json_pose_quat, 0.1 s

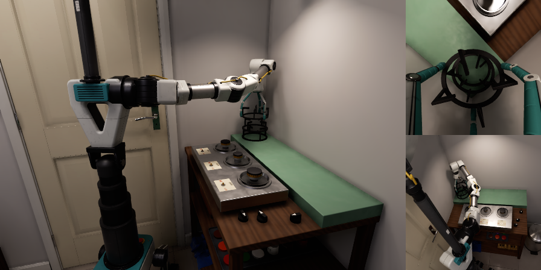R 545 -685 997, 0 0 -100, 82 57 1, 152, tips 0 -83 199, 70 42 199, -72 42 200. Base. Camera -843 -543 1335, 94 13 -32, 12 -99 -3
{"arm": {"position": [0.545, -0.685, 0.997], "rotation": [0.000, 0.463, 0.886, 0.003], "gripper": 0.152, "thumb": [0.000, -0.083, 0.199], "index": [0.070, 0.042, 0.199], "middle": [-0.072, 0.042, 0.200]}, "base": [0.000, 0.000, 0.000]}

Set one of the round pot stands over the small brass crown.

{"arm": {"position": [0.497, -0.672, 1.010], "rotation": [0.000, 0.460, 0.888, 0.003], "gripper": 0.137, "thumb": [0.000, -0.058, 0.202], "index": [0.037, 0.022, 0.201], "middle": [-0.039, 0.023, 0.203]}}
